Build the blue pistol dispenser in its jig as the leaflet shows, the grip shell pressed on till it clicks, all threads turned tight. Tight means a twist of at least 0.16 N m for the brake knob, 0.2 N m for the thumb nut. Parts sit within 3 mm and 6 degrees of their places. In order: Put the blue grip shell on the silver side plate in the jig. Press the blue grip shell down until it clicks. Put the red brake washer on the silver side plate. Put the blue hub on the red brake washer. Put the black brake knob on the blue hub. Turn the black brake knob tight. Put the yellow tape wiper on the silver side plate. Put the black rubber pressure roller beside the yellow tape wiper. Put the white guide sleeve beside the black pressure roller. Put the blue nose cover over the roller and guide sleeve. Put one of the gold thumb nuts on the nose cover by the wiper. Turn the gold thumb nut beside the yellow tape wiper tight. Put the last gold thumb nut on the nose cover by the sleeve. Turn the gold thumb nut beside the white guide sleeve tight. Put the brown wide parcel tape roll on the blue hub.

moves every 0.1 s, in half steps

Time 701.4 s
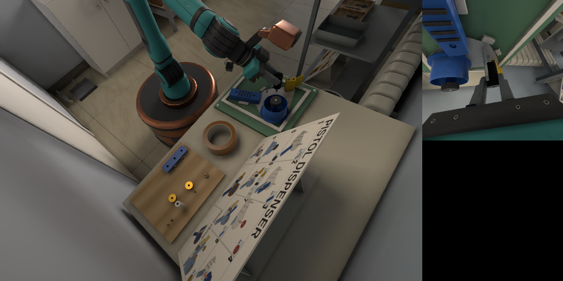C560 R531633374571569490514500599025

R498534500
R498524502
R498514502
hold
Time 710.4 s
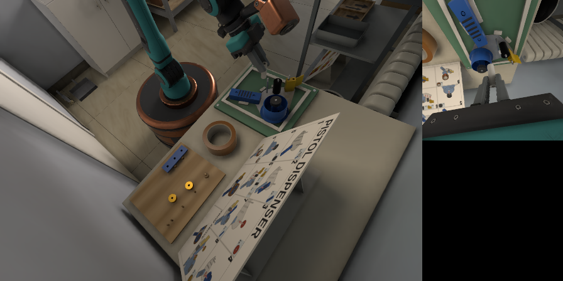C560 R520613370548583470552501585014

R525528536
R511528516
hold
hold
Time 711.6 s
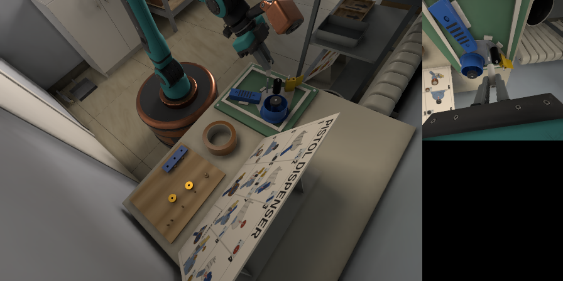C560 R523617374549582472550500587014

R498498500
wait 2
R498500500
R498504500
R498508500
R498512500
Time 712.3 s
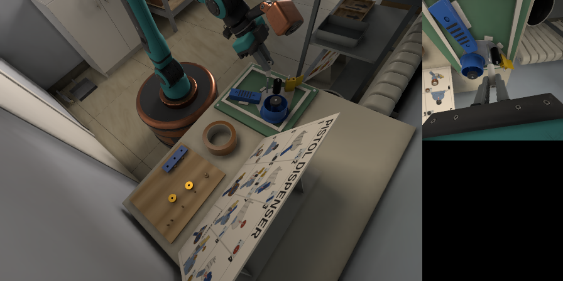C560 R523618374549582472550500587014

R498512500
R498512502
R500512502
R500512502
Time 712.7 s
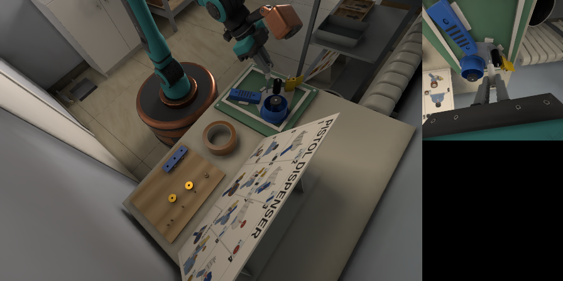C560 R523620374549582472550500586014

R498510500
hold
hold
R498498502
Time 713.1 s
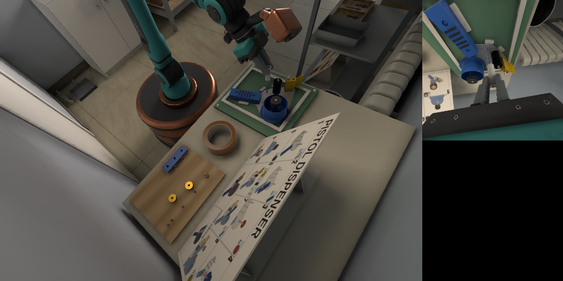C560 R523622374549582472550500587014

hold
hold
R498514502
R498532500
R498552500
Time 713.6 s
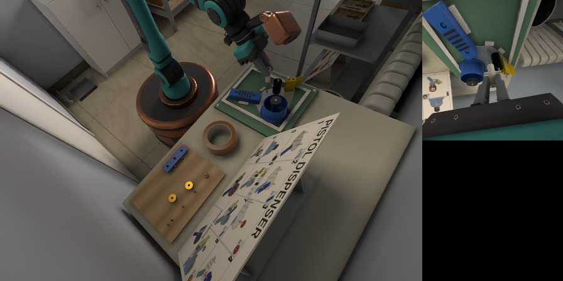C560 R523625374549582472550500587014

R500562500
R498562502
R498560502
R498546502
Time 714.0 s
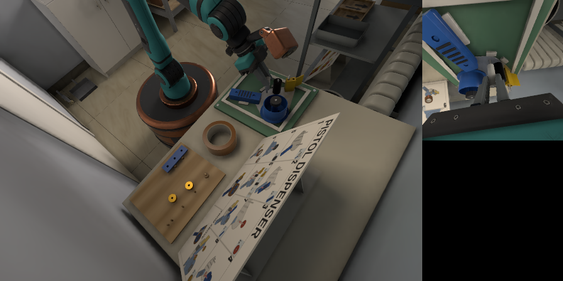C560 R523635374549582472550500587014

R498532500
R498516500
hold
hold
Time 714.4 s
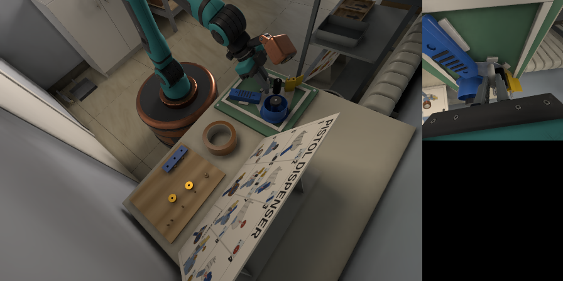C560 R523638374549582472550500586014

hold
hold
R500498502500500500513
hold
hold
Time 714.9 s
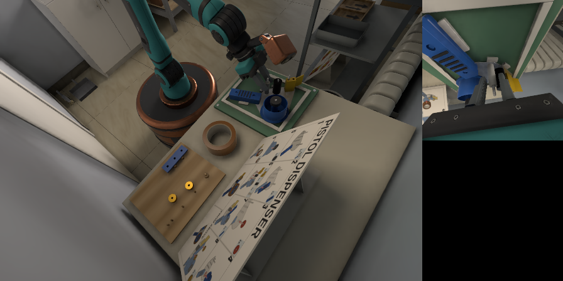C560 R523639374549582472550500586027

hold
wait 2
R498476500
R496454501
R489422494
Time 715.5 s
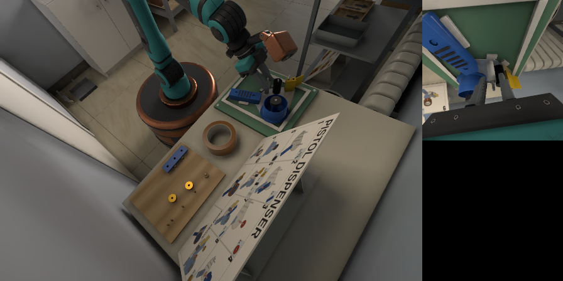C560 R523635374549582472550500587027

R479404486500502500500
R462414471500514500500
R445436458500530500500
R431466448500542502500
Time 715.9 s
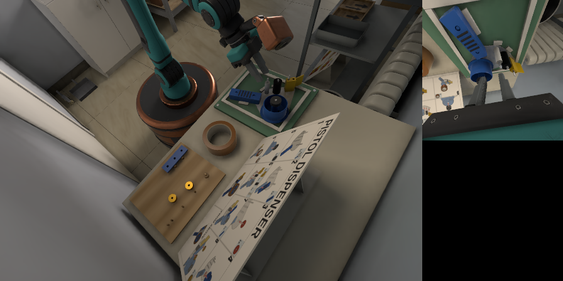C560 R517622369546583468558499582027

R424488441500550502521
R419502440500552502500
R417510441500552500500
R417510441500552500500
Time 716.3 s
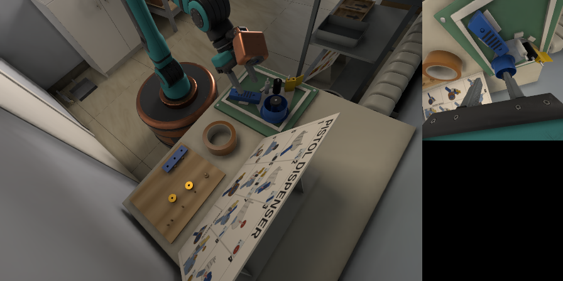C560 R505622359535583457578499562048

R417512441500552502500
R417510441500554502500
R417512441500554502500
R415510441500554502500
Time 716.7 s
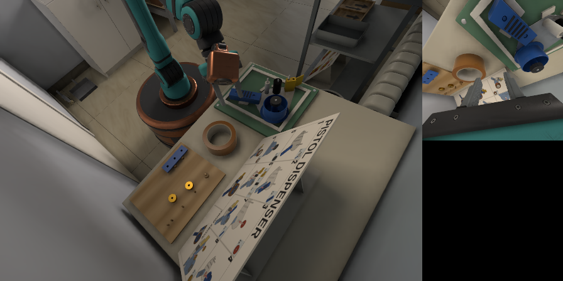C560 R492624349521584450593498537048

R416512443500552502500
R416510443500552502500
R416512445500552502500
R416510445500554502500
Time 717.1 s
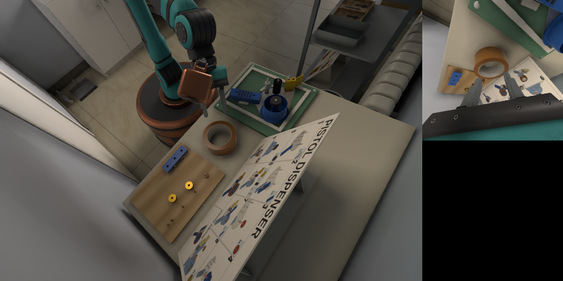C560 R478626339506584446600498509048

R416512445500554502500
R416512445500554502500
R416512445500552502500
R416510447500552502500
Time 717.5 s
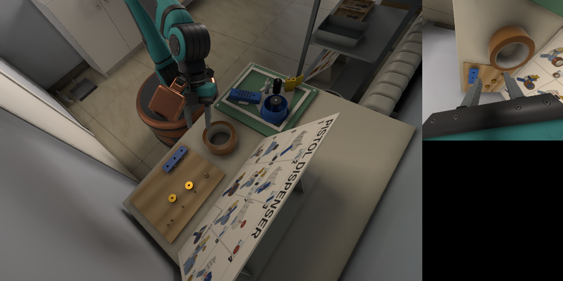C560 R465628330490585448598498479048

R416510447500552502500
R417512449501554504500
R419512448501552504500
R421520450500550502500
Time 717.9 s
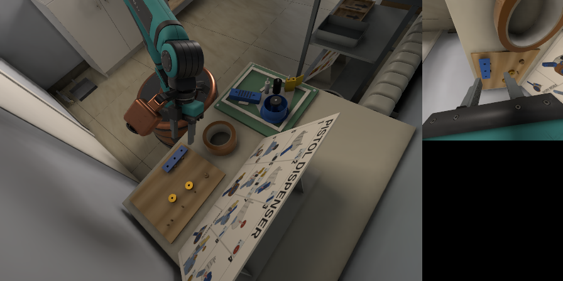C560 R452630321475585453588500452048

R428528455500544502500
R445538466500532502500
R465542478
R484532489
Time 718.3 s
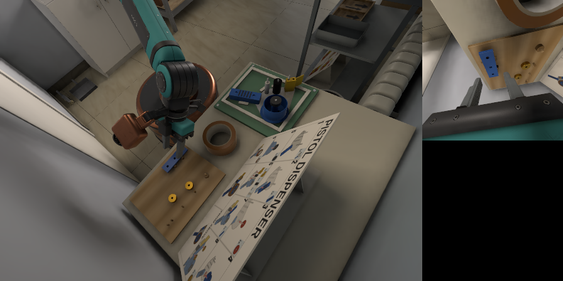C560 R444637315467585459578500438048

R493516497
hold
hold
hold
R498510500
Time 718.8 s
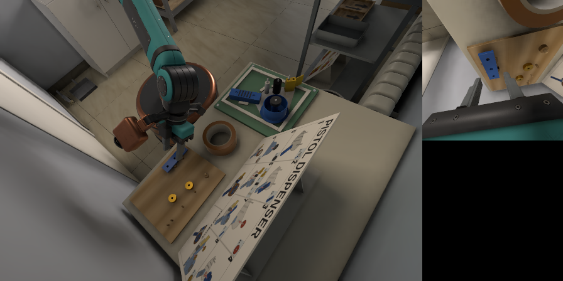C560 R443638315467585459578500438048

R496524499
R493534495
R493536493
R493528495
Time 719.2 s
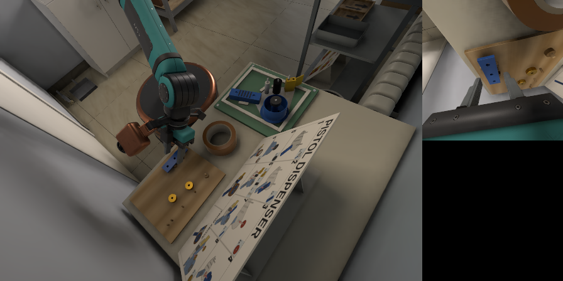C560 R442644314467585459578500438048

R495520497
hold
R498502500
hold
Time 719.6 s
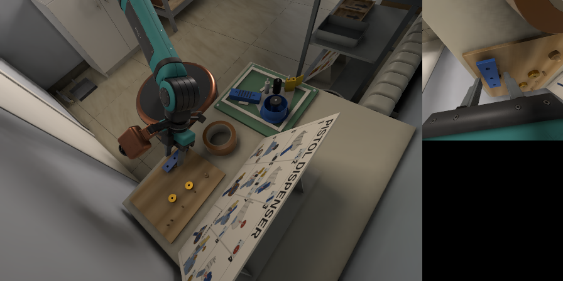C560 R442646313467585459578501438048

R498498502500500498460
R500496502500500498460
R500496502500500500464
R500496502
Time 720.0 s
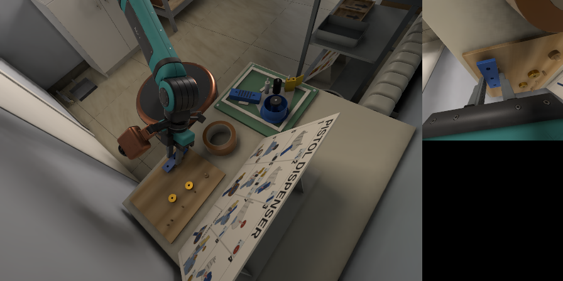C560 R442646313467585459578500438029

hold
hold
R499478504
R501456504
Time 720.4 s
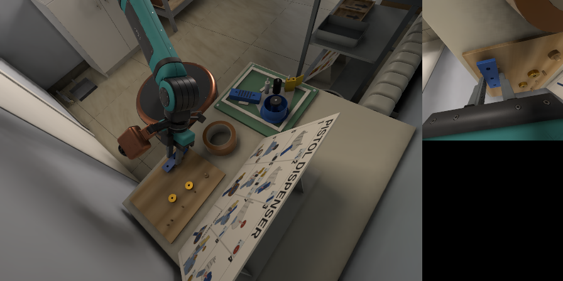C560 R442645313467585459578501438029

R510432510500496498500
R521424516500490500500
R539436525500478500500
R555452532500464500500
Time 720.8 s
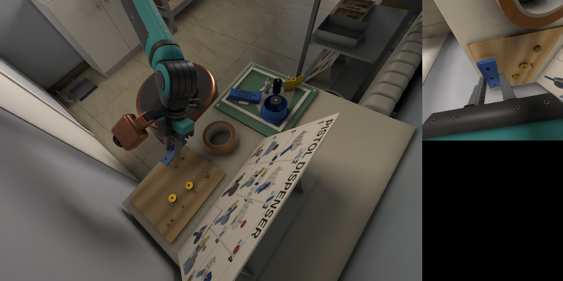C560 R446634316470585457583501443029

R564470538500456500500
R567480542500450498500
R569484542500450498500
R571486541500450498500
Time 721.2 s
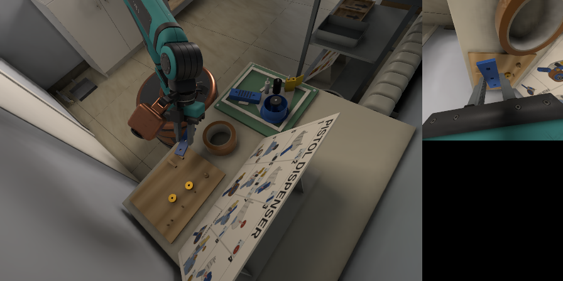C560 R456631322482585450595501468029

R571486543500450498500
R571486543500450498500
R570486546500450498500
R572486545500450498500
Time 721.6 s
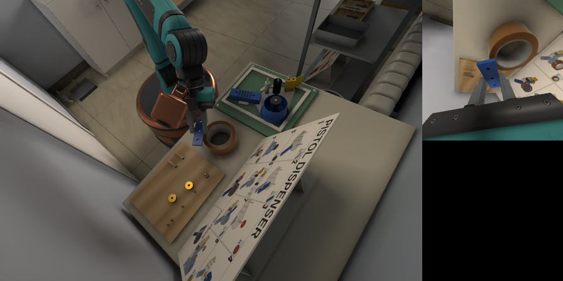C560 R468629329497585447600501495029

R572488545500448498500
R570486546500448498500
R570486546500448498500
R570486546500450500500
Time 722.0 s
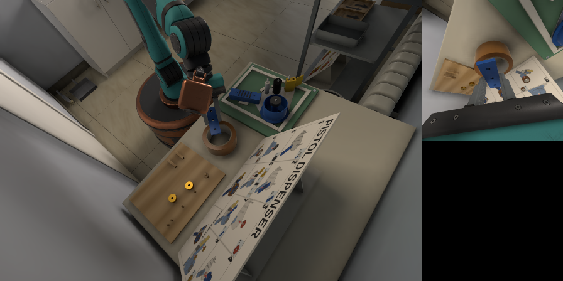C560 R479627336512585448597501524029

R570486546500450498500
R572486547500450498500
R570486548502450498500
R570486548502450498500
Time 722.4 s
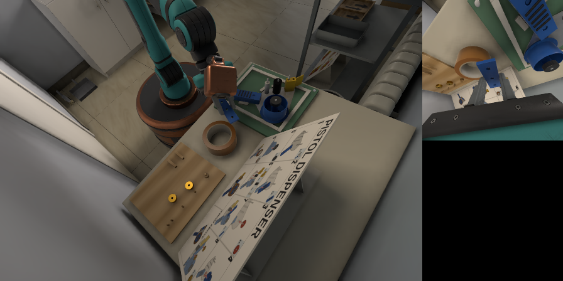C560 R491626343525585454587501549029

R570488548502448500500
R571488550500448500500
R571486550500448498500
R569486550502450498500
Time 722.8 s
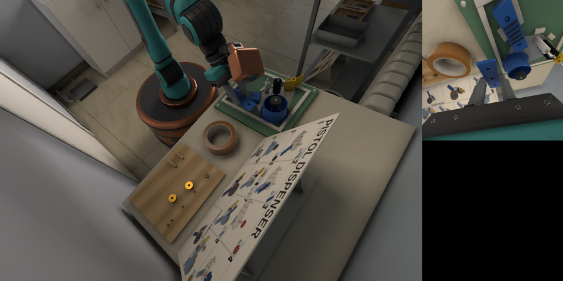C560 R502624351537585462569501572029

R569486550502450498500
R569488550502450500500
R569488550502448500500
R569486550502448498500
